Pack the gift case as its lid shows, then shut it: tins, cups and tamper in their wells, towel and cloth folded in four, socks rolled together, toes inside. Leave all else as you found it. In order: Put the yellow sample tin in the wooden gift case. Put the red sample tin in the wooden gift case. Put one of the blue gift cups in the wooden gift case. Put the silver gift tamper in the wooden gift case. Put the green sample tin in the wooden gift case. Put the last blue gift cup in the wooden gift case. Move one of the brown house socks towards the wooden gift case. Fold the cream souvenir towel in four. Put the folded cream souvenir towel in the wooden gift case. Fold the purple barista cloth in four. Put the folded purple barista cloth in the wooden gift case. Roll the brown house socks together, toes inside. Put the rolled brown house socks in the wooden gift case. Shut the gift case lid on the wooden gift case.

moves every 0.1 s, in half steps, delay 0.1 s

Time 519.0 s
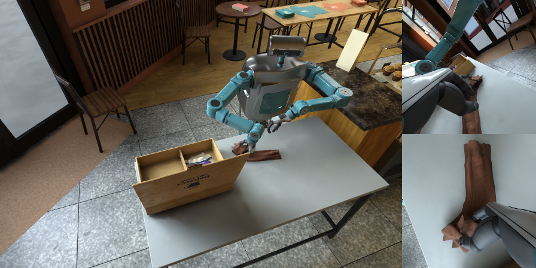C544 R561781505442562553545579458021t515529624i521564625m504565625e518721527 L608762522477597494594524523015t515468625i521438625m504438626e712719549

R513498488499500498500t500497500
R517494484498500496500
R519494483497500497500
R519492483496500495500
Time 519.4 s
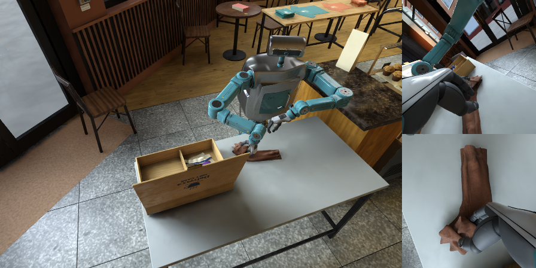C544 R564780503443563553546578458027t515526624i521568625m504568625e520721526 L608762522477597494594524523015t515468625i521438625m504438626e712719549

R519484483491500489500
R515474485485500485500
R511466489481500480500
R506466493477500475500
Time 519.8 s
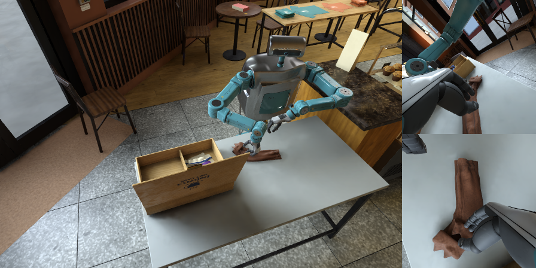C544 R568776499449572547553569451028t515526624i521568625m504569625e520720525 L608762522477597494594524523015t515468625i521438625m504438626e711719549

R497472503476500473500
R486478512476500473500
R477480518476500473500
R476480521477500475500
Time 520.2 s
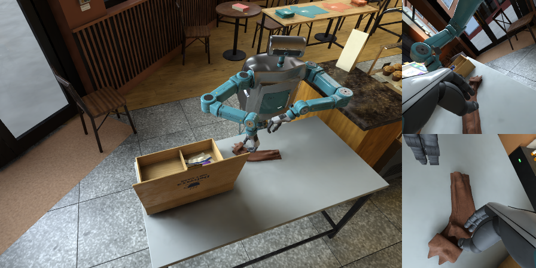C544 R568771499465588532565548441028t515526624i521568625m504569625e510718535 L608762522477597494594524523015t515468625i521438625m504438626e712719549

R477482523479500474500
R477484523478500472500
R477484523476500473500
R476486521476500473500
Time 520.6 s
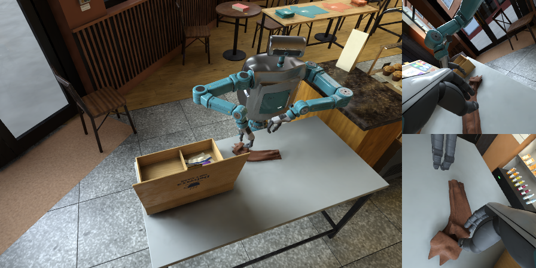C544 R564768503480596518571527435028t515526624i521568625m504569625e497715552 L608762522477597494594524523015t515468625i521438625m504438626e712719549

R476494521476500473500
R476502521476500473500
R479506522478500472500e482484594
R479510522478500472500
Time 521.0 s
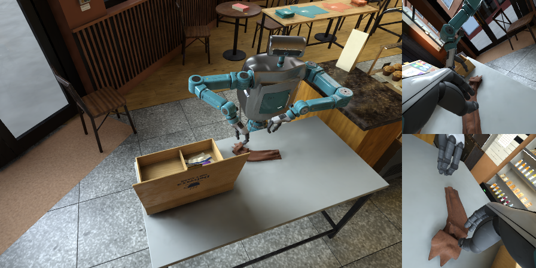C544 R559767507502600497574497433028t515526624i521568625m504569625e490710573 L608762522477597494594524523015t515468625i521438625m504438626e712719549

R478510520476500473500
R479510517477500475500
R482510514482500482500
R486508508488500487500
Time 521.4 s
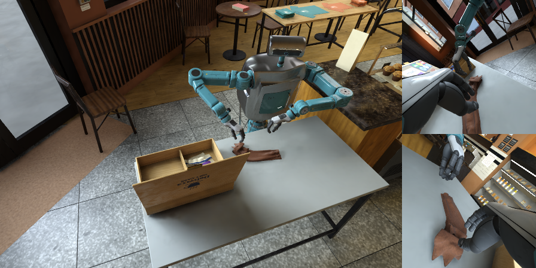C544 R555769511521596481571472435028t515526624i521568625m504569625e489708590 L608762522477597494594524523015t515468625i521438625m504438626e712719549

R495504504493500494500
hold
hold
R500500500
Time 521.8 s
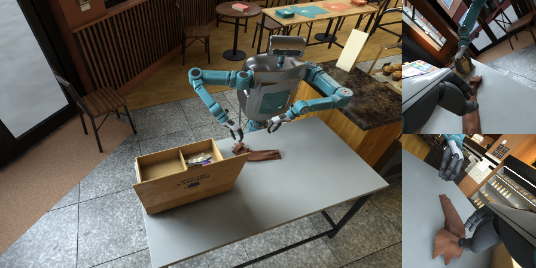C544 R554769512525594477569466436028t515526624i521568625m504569625e490710595 L608762522477597494594524523015t515468625i521438625m504438626e712719549

Rt500496500i500503500m500503500
Rt500491500i500509500m500509500
Rt500486500i500514500m500514500
Rt500483500i500517500m500516500
Rt500482500i500517500m500517500
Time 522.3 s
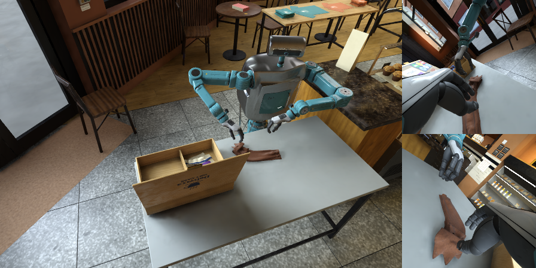C544 R554769512525594477569466436044t515518624i521577625m504577625e490710595 L608762522477597494594524523015t515468625i521438625m504438626e712719549

Rt500482500i500517500m500517500
hold
hold
hold
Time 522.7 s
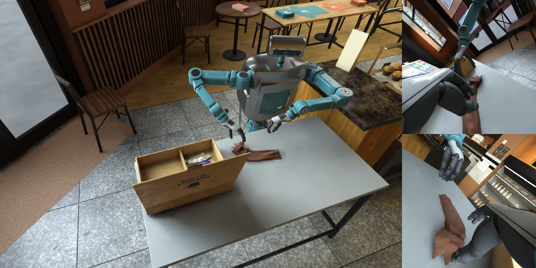C544 R554769512525594477569466436086t515496624i521598626m504597625e490710595 L608762522477597494594524523015t515468625i521438625m504438626e712719549

hold
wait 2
R504506494503500503500
R512512487507500506500
R521518478512500513500
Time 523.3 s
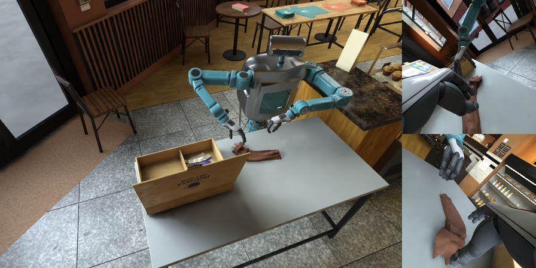C544 R555770511523595478570468436090t515494624i521599625m504599625e490709593 L608762522477597494594524523015t515468625i521438625m504438626e711719549

R528524473516500517500
R529528471516500517500
R522528476512500514500
R514526486508500510500
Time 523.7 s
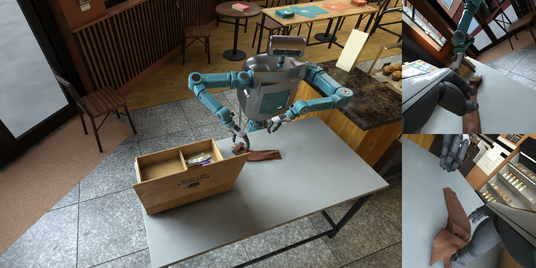C544 R560776506512599489573483434090t515494624i521599625m504599625e490708578 L608762522477597494594524523015t515468625i521438625m504438626e711719549

R504524494504502505500
R500526500503502503500
R500526500503500503500
R502524499503500503500
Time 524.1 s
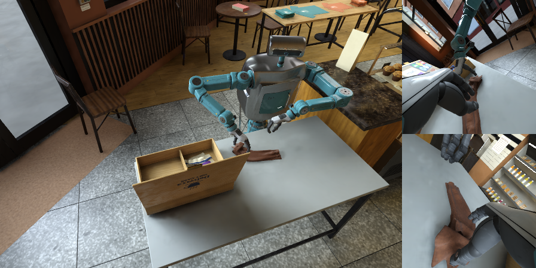C544 R561781505508599493573489433090t515494624i521599625m504599625e491711571 L608762522477597494594524523015t515468625i521438625m504438626e711719549

R500522500502500504500
R500518500502500504500
R500512500
R500506500
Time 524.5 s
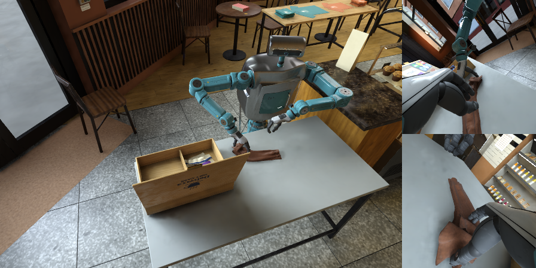C544 R561785505506600494573492433090t515494624i521599625m504599625e491712568 L608762522477597494594524523015t515468625i521438625m504438626e711719549

R500502500
hold
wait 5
R498500501499500498500t500506500i500495500m500494500
R497498503497500497500t500512500i500489500m500488500
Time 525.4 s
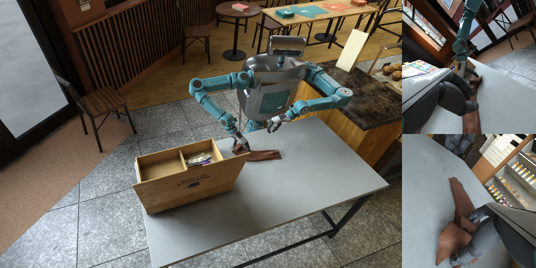C544 R561786505506600494573492433090t515494624i521599625m504599625e491712568 L608762522477597494594524523015t515468625i521438625m504438626e712719549

R495498504496500495500t500512500i500489500m500488500
R497498503495500493500t500512500i500489500m500488500
R497498503496500495500t500511500i500489500m500490500
R497498503496500495500t500504500i500498500m500499500
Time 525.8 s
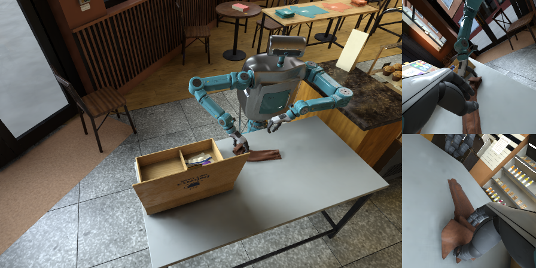C544 R560786505510599491573487433061t515509624i521585626m504584625e491711570 L608762522477597494594524523015t515468625i521438625m504438626e712719549

R497498503496500495500i500499500m500499500
R495500504496500495500i500499500
R495500504496500495500t500504500i500495500m500497500
R497500503496500495500t500502500i500499500m500498500
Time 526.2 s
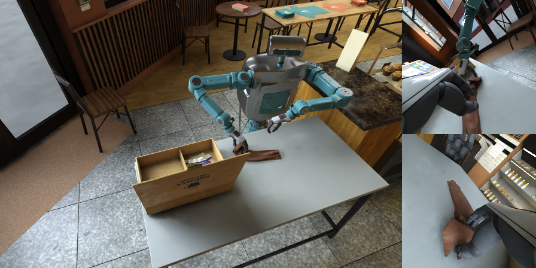C544 R560785506513598488572482433055t515511624i521581626m504582625e490710572 L608762522477597494594524523015t515468625i521438625m504438626e712719549

R497500503496500495500t500502500i500499500m500499500
R497500503496500495500t500507499i500495499m500497499
R495500504493500494500t500501500i500498500m500499500
R495500504493500494500t500506500i500495500m500497500
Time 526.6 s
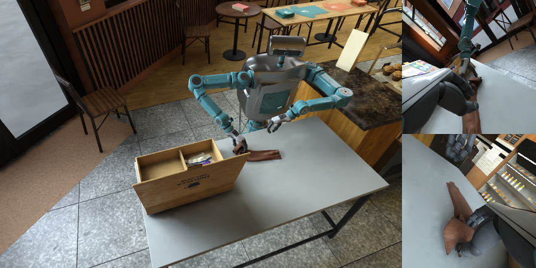C544 R559785506517597485572477434046t515517624i521577625m504579625e490709574 L608762522477597494594524523015t515468625i521438625m504438626e712719549

R497500503496500495500t500498500i500502500m500500501
R499500503498500494500
R498500501i500502500
hold
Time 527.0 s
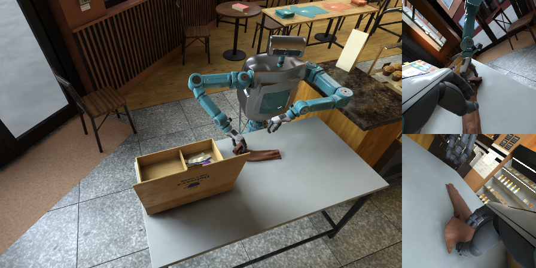C544 R559785507520596482571473435047t515516624i521578625m504579626e490708576 L608762522477597494594524523015t515468625i521438625m504438626e712719549

hold
hold
R499500503497498497500t500506501i500495500m500494500e497510514
R495500504492500492500t500511501i500489500m500488500e495518526
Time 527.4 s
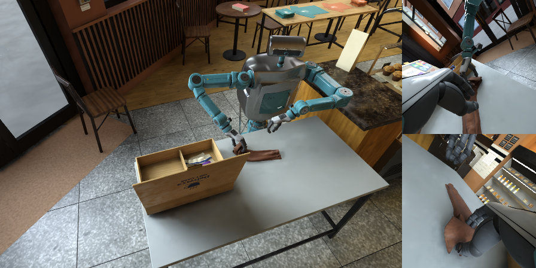C544 R559785507521596482571472435048t515515624i521578625m504578626e490708575 L608762522477597494594524523015t515468625i521438625m504438626e712719549

R491500504490502491500t500512500i500488500m500487500
R493500503490500491500t500512500i500488500m500487500e496542543
R493500505492498490500t500502499i500498499m500499499e497548546
R498500505491498489500t500506499i500496499m500498499e501554545
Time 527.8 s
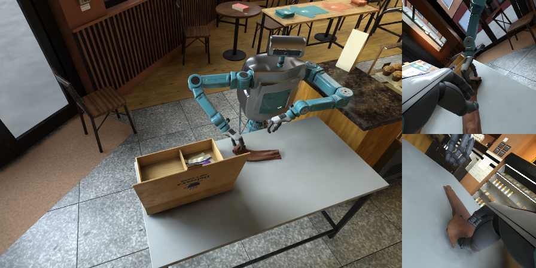C544 R557785508527593475568463437021t515528625i521564626m504564626e489714583 L608762522477597494594524523015t515468625i521438625m504438626e712719549

R498502505491500489500t500504500i500495500m500496500
R499502503489500489500t500504500i500497500m500495500
R497502503490500491500t500504500i500496500m500496500
R497502503492500490500t500505499i500497499m500498499
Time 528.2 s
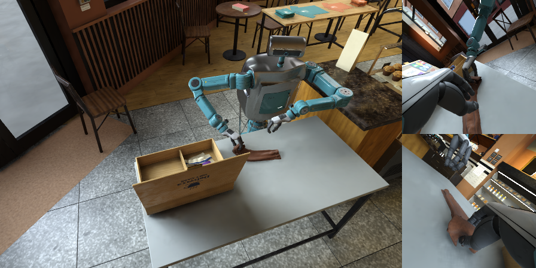C544 R557785508534589468565454440016t515531625i521562625m504562626e490725592 L608762522477597494594524523015t515468625i521438625m504438626e712719548

R495502504492500490500t500510497i500494498m500497498
R497504503492498490500t501514496i500491498m500495498
R498504505492498490500i500492498e511524517
R497504503492500490500e499496503
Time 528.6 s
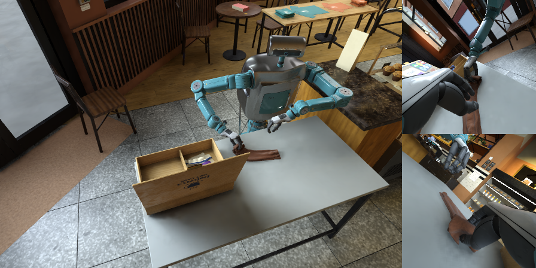C544 R557786509540584463562445444009t516535624i521559625m504560625e494736600 L608762522477597494594524523015t515468625i521438625m504438626e712719548

Ri499492497m500495498
hold
Rt501510497i499493498
Rt501509497i500494498
Rt500508498m501496499
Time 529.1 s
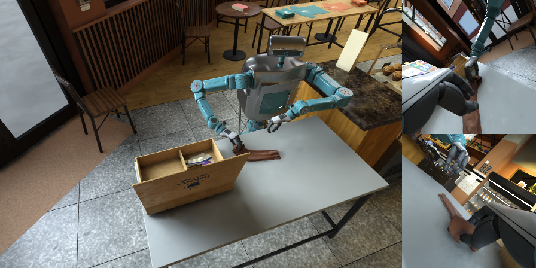C544 R556786509543581461560442445009t516535624i521559625m504560625e494736601 L608762522477597494594524523015t515468625i521438625m504438626e712719548

Rt500507498i500494498
R500500500499500498500i500495498
Rt500506499i500496499
Rt500504499m500497499
Ri499497499
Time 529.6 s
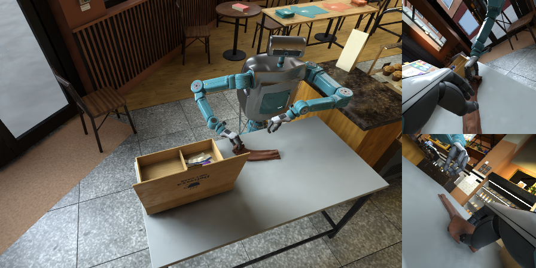C544 R556786509544581460559441445009t516535624i521559625m504560626e494736601 L608762522477597494594524523015t515468625i521438625m504438626e712719548

Rt500509497i499493498m500495498
Rt501514495i499490496m500494497
Rt501515495i500489496m500493497
Rt501515495
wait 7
R499498498504500505500
R501494497509500511500
R504490494513500516500
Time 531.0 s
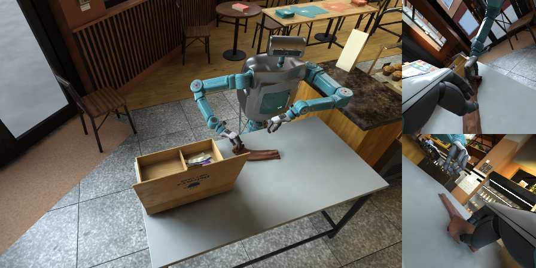C544 R556786509542582461560443445008t516536624i522558625m504559625e494735600 L608762522477597494594524523015t515468625i521438625m504438626e712719548

R506488493517500519500
R506488493517500519500
R505492496512500514500
R507494497508500510500
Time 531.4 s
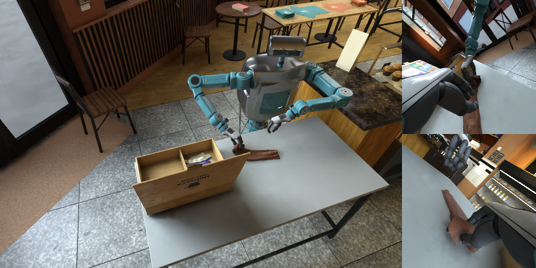C544 R557783508531590471567457439008t516536624i522558625m504559625e489717588 L608762522477597494594524523015t515468625i521438625m504438626e712719548

R503494497508502508500
R498494496508502510500
R503496497508500510500
R504496498508500508500
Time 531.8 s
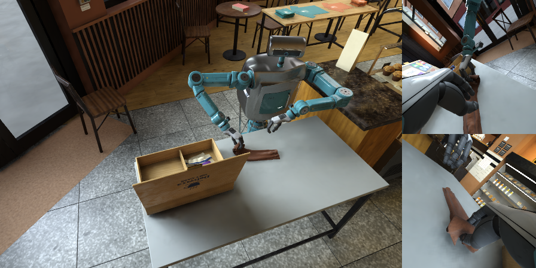C544 R557782507524594477569467436008t516535624i522558625m504559625e490707580 L608762522477597494594524523015t515468625i521438625m504438626e712719548

R498496496508502508500
R503496497508500508500
R507496497508498508500e522452454
R506496498508498508500e522450459
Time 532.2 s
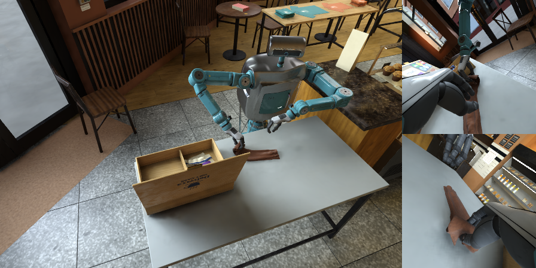C544 R557782507519597482570474434008t516535624i522558625m504559625e492697572 L608762522477597494594524523015t515468625i521438625m504438626e712719548

R506496498508498508500
R507496495509500511500
R508496492516498517500
R514494492520498522500
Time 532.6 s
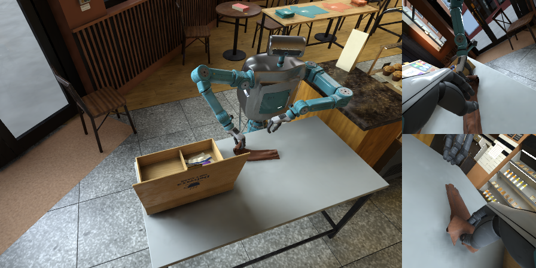C544 R558781506511599489573485433008t516535624i522558625m504558625e499686562 L608762522477597494594524523015t515468625i521438625m504438626e711719549

R515494489523498525500
R515494489523496525500
R513494488523496525500
R511494491523498525500
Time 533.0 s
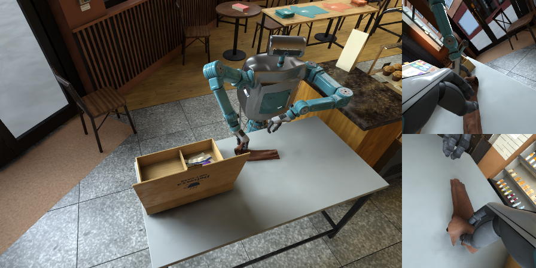C544 R561779505492599506575510435007t516535624i522557625m504558625e517670546 L608762522477597494594524523015t515468625i521438625m504438626e711719549

R513494490522498528500
R515496489522496528500e562488466
R515500489521496526500e531510470
R510502487521498526500e519524468
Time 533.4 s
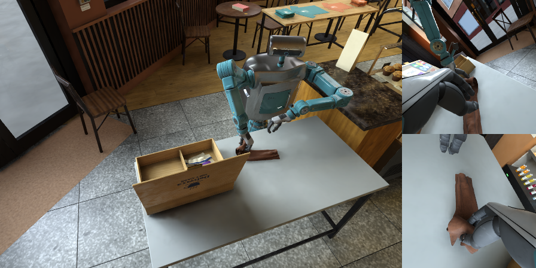C544 R563778503472593523572536440007t516535624i522557625m504558625e534664537 L608762522477597494594524523015t515468625i521438625m504438626e711719549

R512504487522498528500e522528465
R514504488520496528500e522534463
R514504488520496528500e521540461
R514504488521496526500e520548459
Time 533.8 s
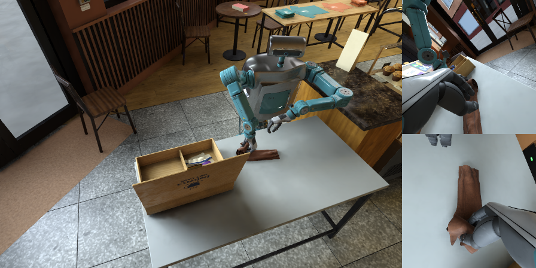C544 R565779501454581536563559449007t516535624i522557625m504558625e538670530 L608762522477597494594524523015t515468625i521438625m504438626e712719548

R515506489521496526500e520554459
R515510489520496528500e522562459
R513512490520496528500e519578457
R511512491520496527500e516578465 Le500502500
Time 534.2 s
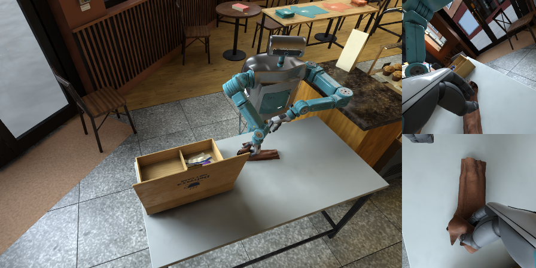C544 R568780499438563546551577462007t516535624i522557625m504558625e542682521 L608762522477597494594524523015t515468625i521438625m504438626e711719549

R508510494515496520500e513564475
R507506497510498513500e509544485
hold
hold
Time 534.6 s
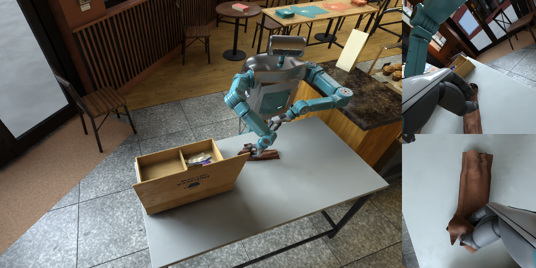C544 R569781498430551550541586470007t516535624i522557625m504558625e545695515 L608762522477597494594524523015t515468625i521438625m504438626e711719549

hold
R500500500
Rt501515495i499492497
Rt500509497i499497499m500499499
Rt500499499i499504500m500505500
Rt499494500i500508501m500508501
Rt499493500i500507500
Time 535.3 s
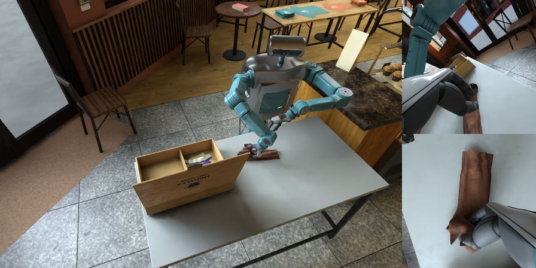C544 R569781498430550550541587471012t516534624i521560625m504561625e545696515 L608762522477597494594524523015t515468625i521438625m504438626e711719549

Rt499494500i500506500m500504500
Rt500497500i500502500m500501500
Rt500499500
Rt500501500i500499500
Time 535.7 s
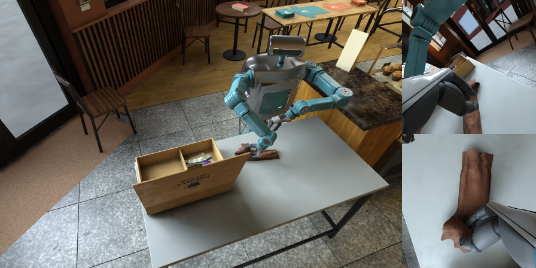C544 R569781498430550550541587471024t515527624i521567625m504566625e545696515 L608762522477597494594524523015t515468625i521438625m504438626e711719549

hold
hold
hold
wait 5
R502494499498500496500t500497500i500503500m500503500 L504498500500496500500
